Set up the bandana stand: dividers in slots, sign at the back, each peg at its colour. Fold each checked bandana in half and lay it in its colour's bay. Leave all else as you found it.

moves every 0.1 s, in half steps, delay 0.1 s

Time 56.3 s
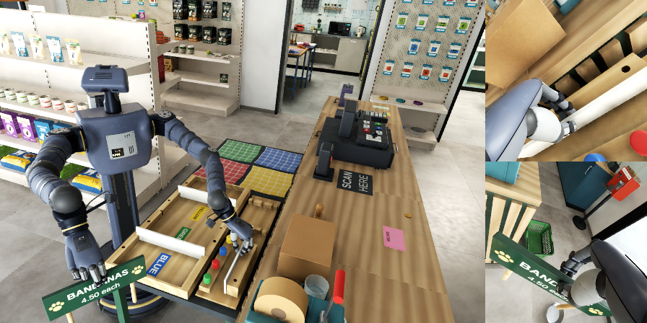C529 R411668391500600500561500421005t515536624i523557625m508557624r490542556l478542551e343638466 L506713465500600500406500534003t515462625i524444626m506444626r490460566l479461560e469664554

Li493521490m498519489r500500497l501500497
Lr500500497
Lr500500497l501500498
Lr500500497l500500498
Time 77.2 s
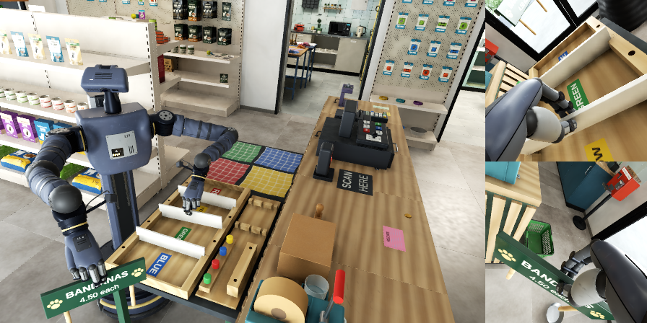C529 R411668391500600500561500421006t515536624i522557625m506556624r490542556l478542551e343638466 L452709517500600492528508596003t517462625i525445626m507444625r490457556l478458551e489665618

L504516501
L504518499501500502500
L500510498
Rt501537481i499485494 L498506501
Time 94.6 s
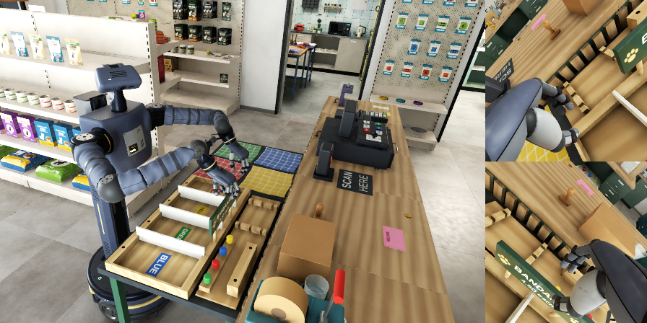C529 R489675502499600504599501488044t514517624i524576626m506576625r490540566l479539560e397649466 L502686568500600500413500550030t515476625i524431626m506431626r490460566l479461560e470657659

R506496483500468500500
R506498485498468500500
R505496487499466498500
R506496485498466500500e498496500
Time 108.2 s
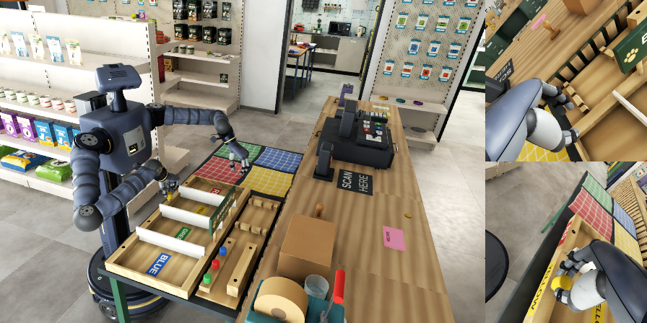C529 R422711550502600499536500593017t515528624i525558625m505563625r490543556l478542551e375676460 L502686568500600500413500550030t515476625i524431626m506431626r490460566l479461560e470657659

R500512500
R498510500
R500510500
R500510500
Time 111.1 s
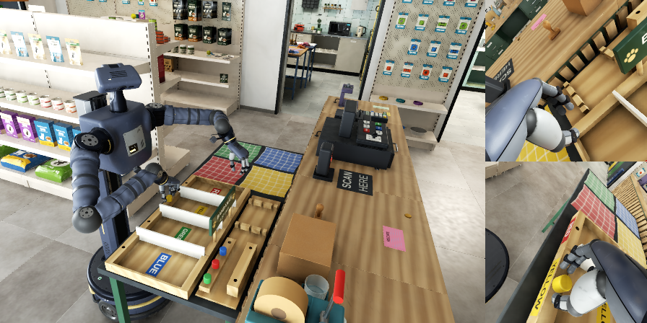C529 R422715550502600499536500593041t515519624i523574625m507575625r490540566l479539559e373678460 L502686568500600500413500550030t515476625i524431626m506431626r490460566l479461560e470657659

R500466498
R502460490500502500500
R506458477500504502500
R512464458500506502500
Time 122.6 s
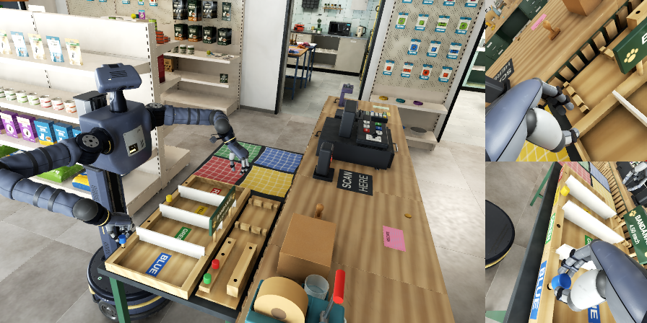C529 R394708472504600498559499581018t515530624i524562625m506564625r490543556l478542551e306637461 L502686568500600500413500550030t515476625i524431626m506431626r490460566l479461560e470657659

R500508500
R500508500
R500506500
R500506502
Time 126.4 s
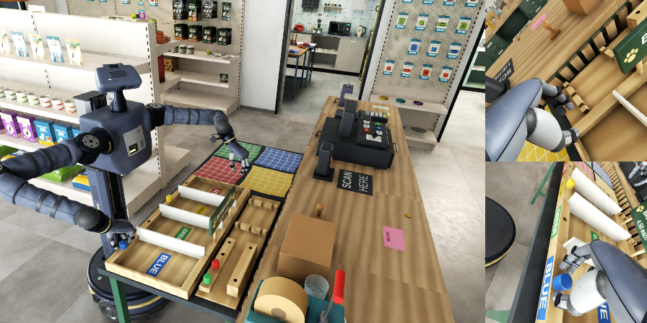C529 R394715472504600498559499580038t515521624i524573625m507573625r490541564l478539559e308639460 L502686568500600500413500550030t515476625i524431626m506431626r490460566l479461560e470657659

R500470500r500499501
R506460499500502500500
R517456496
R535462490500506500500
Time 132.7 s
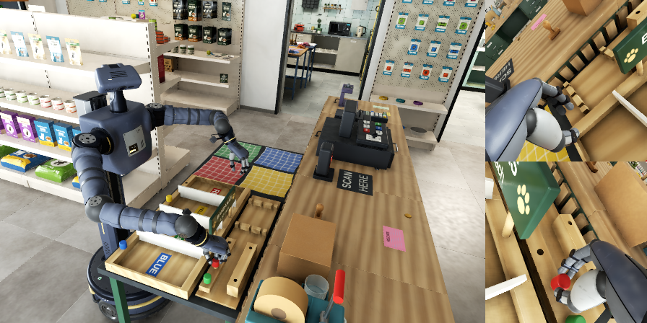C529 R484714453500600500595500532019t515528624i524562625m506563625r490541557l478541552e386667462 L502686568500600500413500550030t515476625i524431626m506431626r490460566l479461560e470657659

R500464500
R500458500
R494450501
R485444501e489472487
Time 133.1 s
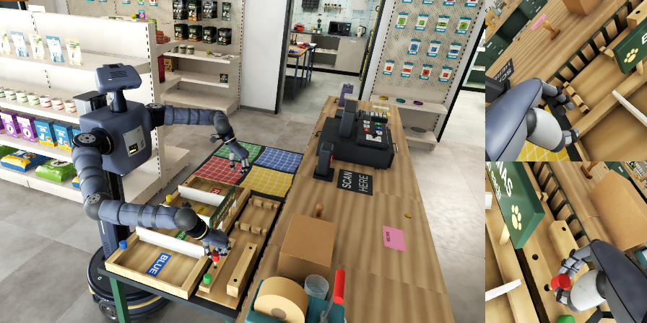C529 R484706453500600500595500532019t515528624i524562625m506563625r490542556l478542551e386664461 L502686568500600500413500550030t515476625i524431626m506431626r490460566l479461560e470657659

R471446501500496500500e474472481
R454450504500494500500
R437458506502492500500
R428462510502490500500t501512497i499493498r500501499
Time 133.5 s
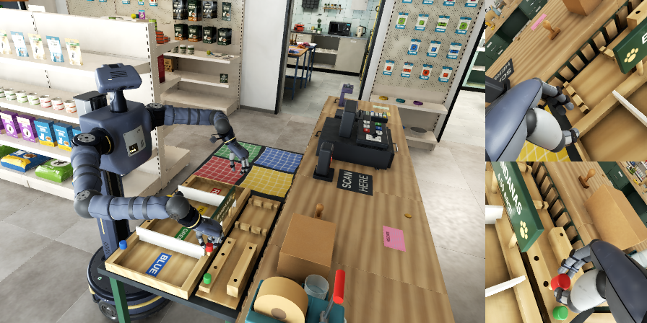C529 R477695454500600499594500535019t515528624i524562625m506563625r490542556l478542551e380659457 L502686568500600500413499550030t515476625i524431626m506431626r490460566l479461560e470657659

R427470522500488500500t501513497m500493497
R431478539500486500500t501515496i499492498m500492497
R442486556502484500500t501516496
R451492569501482502500
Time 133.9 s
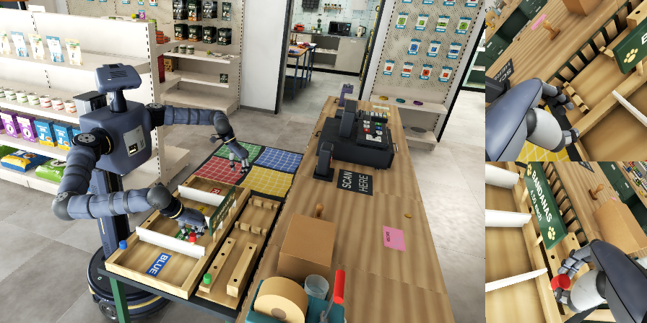C529 R461689460501600499590500543019t515528624i524562625m506563625r490543556l478542551e366658452 L502686568500600500413499550030t515476625i524431626m506431626r490460566l479461560e470657659

R457496578500482502500i498492497
R458496583500480500500
R460496583502482500500e476494496
R462498583502482500500
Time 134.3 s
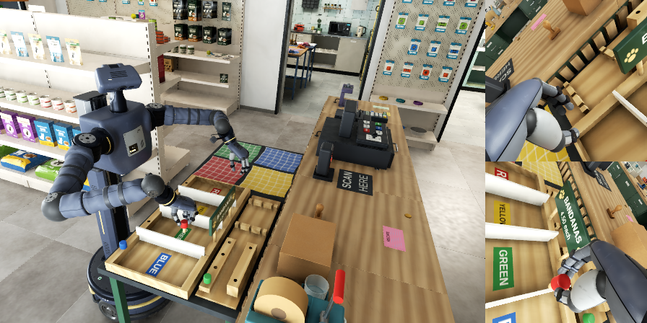C529 R452688476500600499583500555019t514528624i523561625m506563625r490543556l478542551e358658451 L502686568500600500413499550030t515476625i524431626m506431626r490460566l479461560e470657659

R470498585502484500500
R477500587502486500500t501514496i499494498m500493497
R485500589500488502500t501511497i499495498m500495498
R491502592500488502500
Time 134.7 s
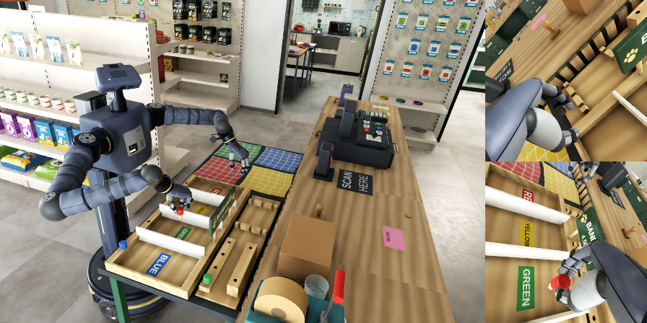C529 R446687494500600500577500564019t514528624i523562625m507563625r490543556l478542551e356658451 L502686568500600500413500550030t515476625i524431626m506431626r490460566l479461560e470656659

R493500593502490500500
R493500593502490500500e541502508
R493500591500490500500e545500509
R495500591500490500500
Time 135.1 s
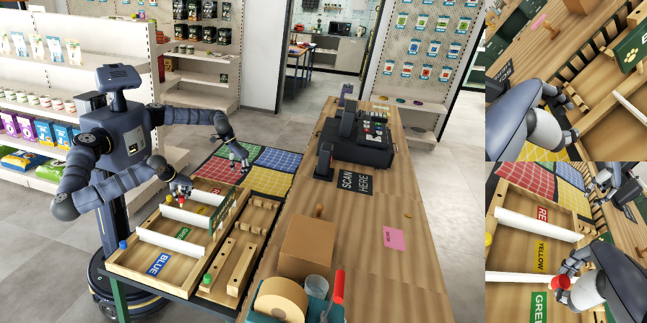C529 R444688514499600500571501570019t514528624i523562625m507563625r490543556l478542551e364659452 L502686568500600500413499550030t515476625i524431626m506431626r490460566l479461560e470657659

R494502593500490500500
R493502593502490499500
R493500591502490499500
R493500591500490500500
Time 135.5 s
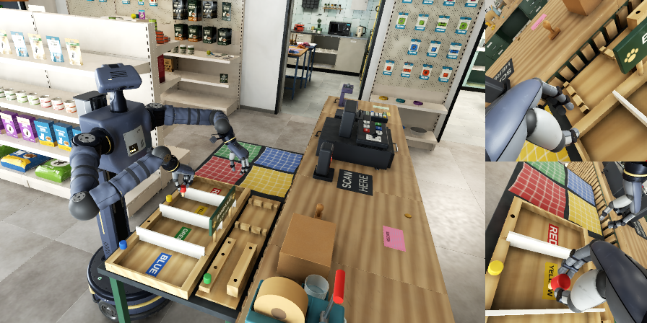C529 R442688534500600500566500575019t514528624i523562625m507563625r490543556l478542551e376660456 L502686568500600500413500550030t515476625i524431626m506431626r490460566l479461560e470657659

R493502593500490500500
R494502593500490500500
R494500593500490500500
R493500593500490500500e571494550
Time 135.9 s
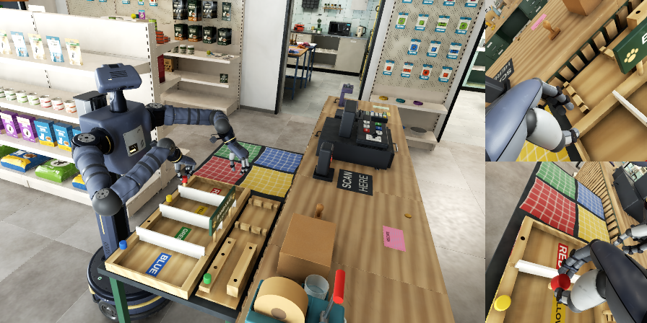C529 R441688554500600500560500580019t514528624i523562625m507563625r490543556l478542551e391661464 L502686568500600500413500550030t515476625i524431626m506431626r490460566l479461560e470657659

R491504590500492498500
R489510590500492498500
R488516587500492498500
R487522583500494498500
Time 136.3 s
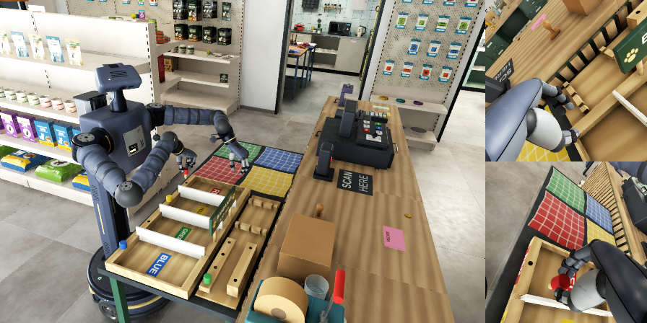C529 R439690573500600499555500583019t514528624i523562625m507563625r490543556l478542551e406661476 L502686568500600500413500550030t515476625i524431626m506431626r490460566l479461560e470656659

R485530571499496498500
R487534556499496498500
R491538537
R495542519
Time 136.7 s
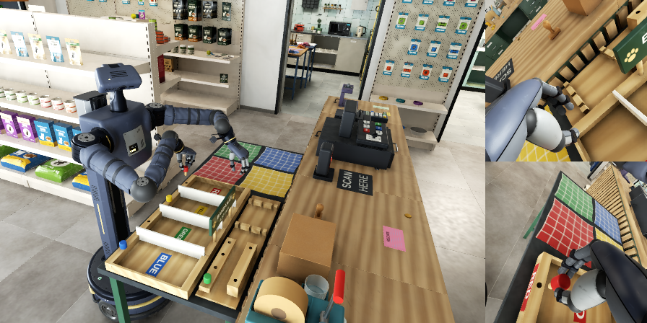C529 R436696587502600498552500585019t514528624i523562625m507563625r490543556l478542551e415664488 L502686568500600500413500550030t515476625i524431626m506431626r490460566l479461560e470656659

R498542508
R500536502
R500528500
R500520498
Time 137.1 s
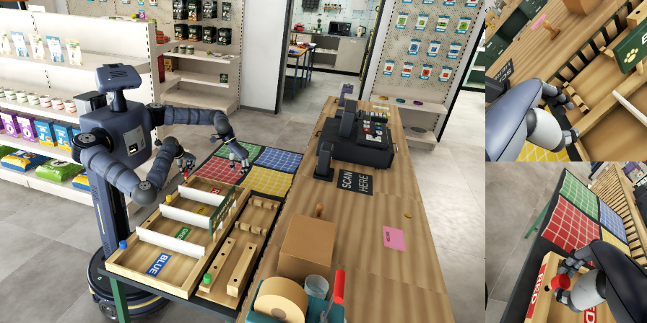C529 R436705589502600499552500585019t514528624i523562625m507563625r490543556l478542551e415670490 L502686568500600500413500550030t515476625i524431626m506431626r490460566l479461560e470656659

R500512500
R500504500
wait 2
R500500500
R500502498500500498500
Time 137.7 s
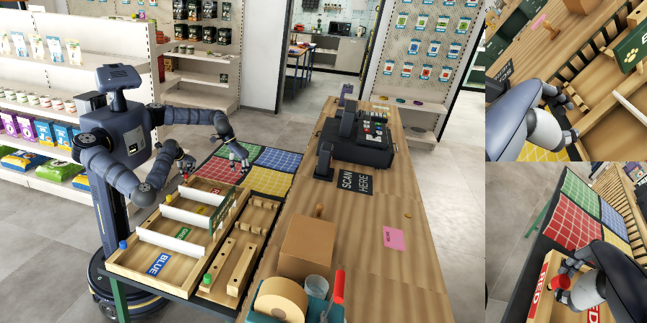C529 R436707589502600499552500585019t514528624i523562625m507563625r490543556l478542551e414672490 L502686568500600500413500550030t515476625i524431626m506431626r490460566l479461560e470656659

R500506498
R500506498
R500506498
R500506498t502511497i500495499m499494497
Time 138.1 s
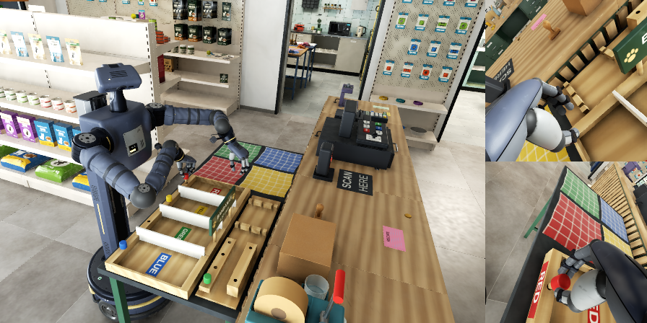C529 R436708588503600499552499585019t514528624i523562625m507563625r490543556l478542551e413672489 L502686568500600500413500550030t515476625i524431626m506431626r490460566l479461560e470656659

R500508500
R500508500
R500506500
R500506500
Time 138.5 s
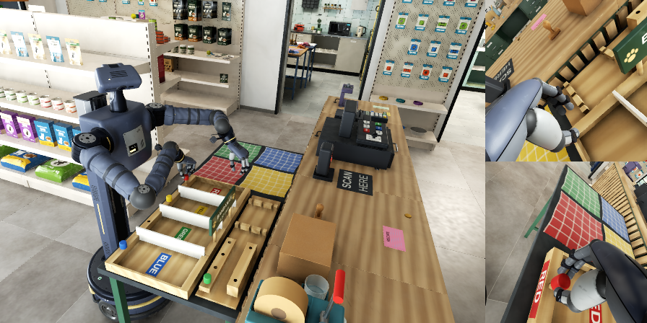C529 R436709588503600499552500585019t515528624i524562625m506562624r490543556l478542551e413673489 L502686568500600500413500550030t515476625i524431626m506431626r490460566l479461560e470656659

hold
hold
hold
R498502500
R498506500
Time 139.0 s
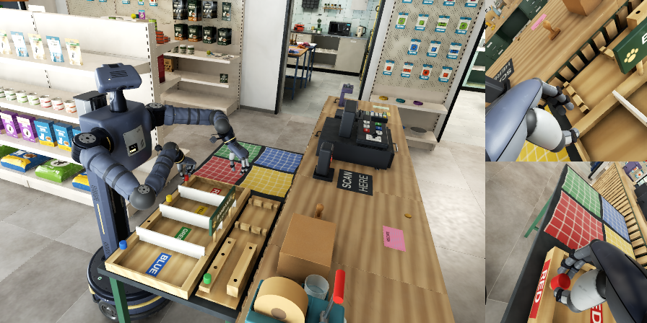C529 R436710588503600499552500585019t515528624i524562625m506562624r490543556l478542551e413674489 L502686568500600500413500550030t515476625i524431626m506431626r490460566l479461560e470656659

R500510500
R500510500
R500512500
R500512500
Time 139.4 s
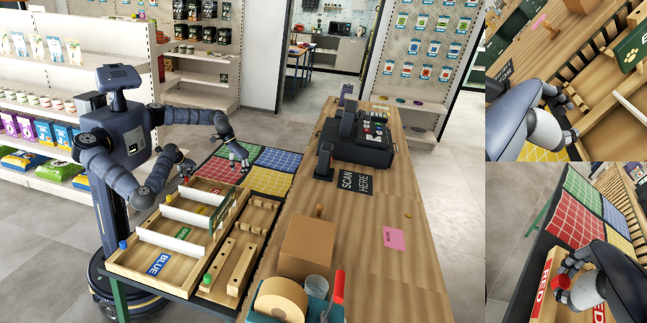C529 R436712588503600499552500585019t515528624i524562625m506562624r490543556l478542551e412675489 L502686568500600500413500550030t515476625i524431626m506431626r490460566l479461560e470656659

R500512500
R500510500
R500510500
R500508500t500511497i498494498m500495498
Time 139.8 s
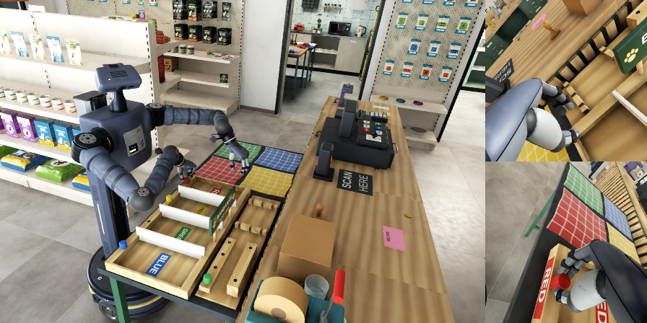C529 R436715588503600499552500585019t515528624i524562625m506562624r490543556l478542551e412676489 L502686568500600500413500550030t515476625i524431626m506431626r490460566l479461560e470656659

hold
R498504500t500513497i499493498m500494498
Rt500515496i499493498
Rt501516496i499492498m500493498
Rt501512497i499494498m500494498
Rt500504499i500498499m500498499
Rt500499500i500501500m500501500
Rt500498500i500502500m500502500
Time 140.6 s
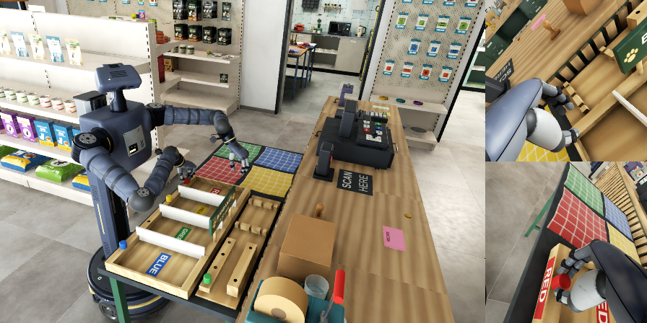C529 R436715589503600499552499585019t515528624i524562625m506563625r490543556l478542551e411677489 L502686568500600500413500550030t515476625i524431626m506431626r490460566l479461560e470657659

Rt500497500i500503500m500503500
Rt500496500i500504500m500504500
Rt500495500i500508500m500507500r500498504l500499504
Rr500499504l500499503
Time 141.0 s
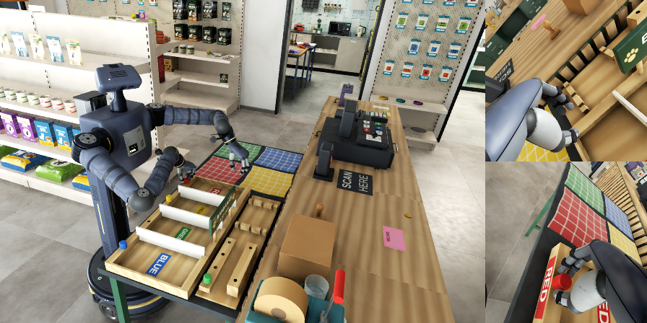C529 R436716588503600499552500585026t514525624i524565625m506566625r490543556l478542551e411677489 L502686568500600500413500550030t515476625i524431626m506431626r490460566l479461560e470657659

Rr500498507l501498506
Rl500500503
Rr500500504l500500503
Rr500500502l500500502
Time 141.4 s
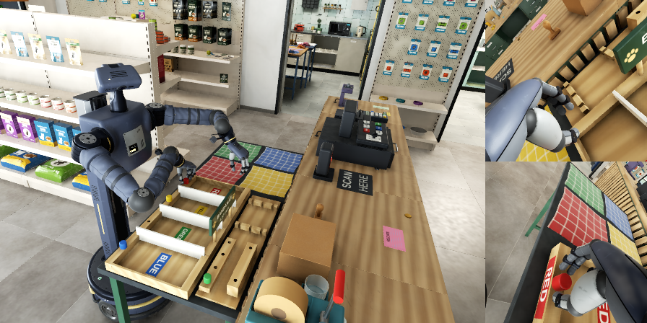C529 R436716588503600499552500585036t514521624i524572625m506572625r490540562l478540556e411677489 L502686568500600500413500550030t515476625i524431626m506431626r490460566l479461560e470656659

Rr500500502
hold
Rr500500502l501500501
R500498500t501497500i500504500m501504500
R500494500
R500486500l500499501
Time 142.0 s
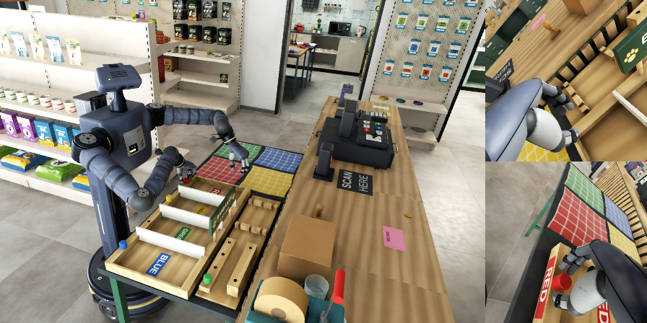C529 R436715588503600499552500585037t515520624i524573625m506573625r490541566l479540559e411677489 L502686568500600500413500550030t515476625i524431626m506431626r490460566l479461560e470656659

R500474500e509478498
R501462496
R503452488
R504448474500502500500
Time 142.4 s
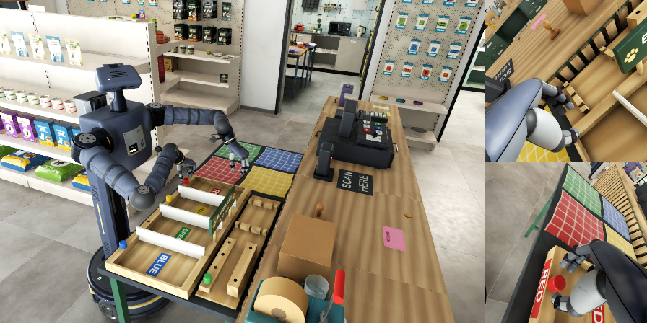C529 R436710588503600499552499585043t515518624i524576625m507576625r490540566l478539560e413673489 L502686568500600500413500550030t515476625i524431626m506431626r490460566l479461560e470657659

R506450456501504502500
R510454441501506504500
R513460427501508504500
R515468419501508502500
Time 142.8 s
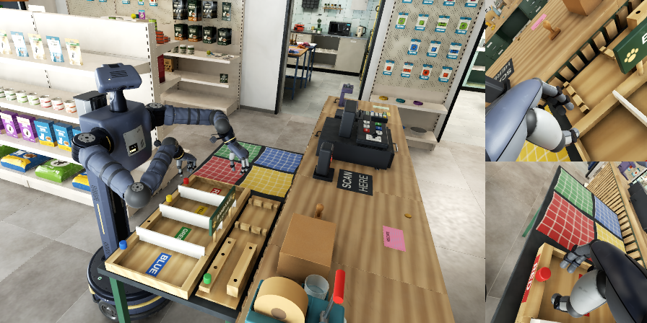C529 R438700580502600499554500584043t515518624i524576625m507576625r490540566l478539560e410666482 L502686568500600500413500550030t515476625i524431626m506431626r490460566l479461560e470657659

R512478414501510502500
R510486412500512502500
R511494410500512500500
R511498408500512500500
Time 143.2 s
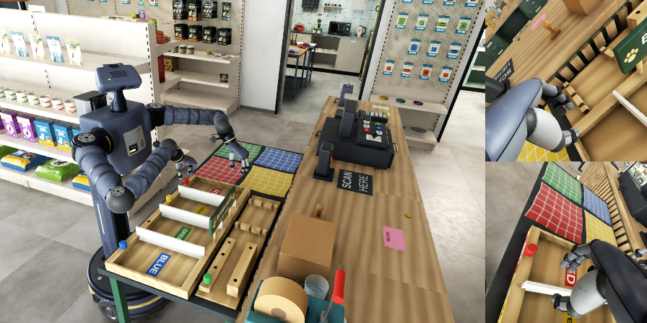C529 R441695562500600500561500580043t515518624i524576625m507576625r490540566l478539560e398663469 L502686568500600500413500550030t515476625i524431626m506431626r490460566l479461560e470657659

R509498408500512502500
R509498408498512500500
R509498408498512500500
R509498408500512500500e433488470
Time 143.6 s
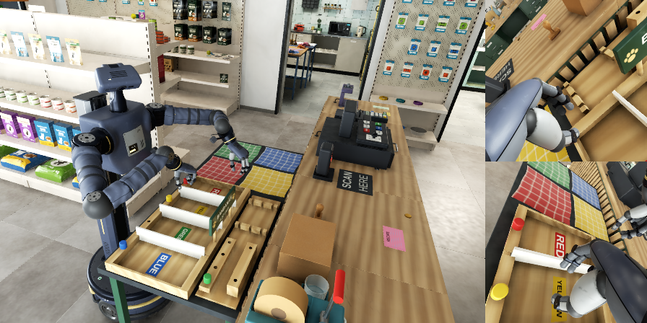C529 R443694542500600500567500574043t515518624i524576625m507576625r490540566l478539560e383662459 L502686568500600500413500550030t515476625i524431626m506431626r490460566l479461560e470657659

R511498408500514500500e438484475
R511498408500514500500
R511496408500512500500
R509498408500512502500
